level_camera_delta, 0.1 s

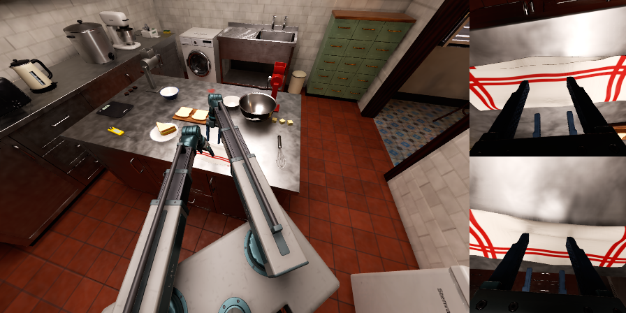R -129 681 668, -11 94 -32, 95 1 -31, 60. L -158 680 568, 10 94 32, -95 0 31, 60. Camera 727, 0 78 63, 100 0 0

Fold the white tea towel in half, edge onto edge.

R500501500 L500501500500500500500
